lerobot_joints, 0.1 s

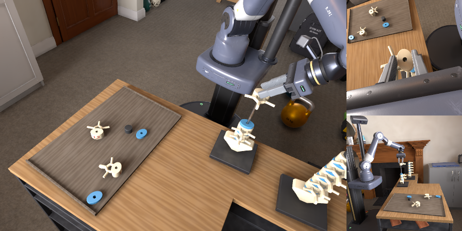R joints -52 38 74 -31 98 -44, 396 250 304, 13 -67 -73, -98 -18 -1, 33. Torso joints 461. Base. Camera 988 310 716, -59 -35 -73, -59 80 9
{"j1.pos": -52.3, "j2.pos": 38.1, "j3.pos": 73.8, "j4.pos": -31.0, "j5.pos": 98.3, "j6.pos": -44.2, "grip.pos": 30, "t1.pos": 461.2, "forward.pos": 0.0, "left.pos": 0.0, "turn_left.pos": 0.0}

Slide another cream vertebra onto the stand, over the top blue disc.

{"j1.pos": -52.4, "j2.pos": 38.8, "j3.pos": 74.3, "j4.pos": -30.9, "j5.pos": 97.3, "j6.pos": -43.5, "grip.pos": 0, "t1.pos": 461.2, "forward.pos": -0.2, "left.pos": 0.1, "turn_left.pos": 0.0}
